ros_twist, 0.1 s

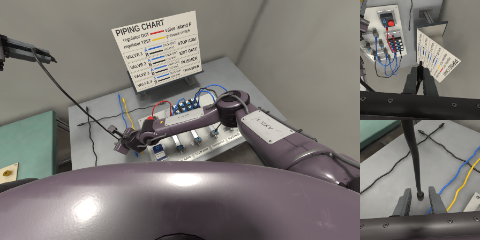R 332 306 946, 27 67 -69, 94 -35 3, 32. L 450 391 1324, 48 -50 -72, 87 36 32, 11. Base. Head 0 62. Camera 119 5 1565, 47 0 -88, 0 -100 0

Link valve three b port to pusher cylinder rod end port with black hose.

right_twist: {linear: {x: 0.000, y: 0.000, z: 0.000}, angular: {x: 0.00, y: 0.00, z: 0.00}}
right_gripper: {position: 0.000}
left_twist: {linear: {x: 0.000, y: 0.000, z: 0.000}, angular: {x: 0.00, y: 0.00, z: 0.00}}
left_gripper: {position: 0.000}
cmd_vel: {linear: {x: 0.000, y: 0.000}, angular: {z: 0.00}}
head: {pan: 0.00, tilt: 0.00}
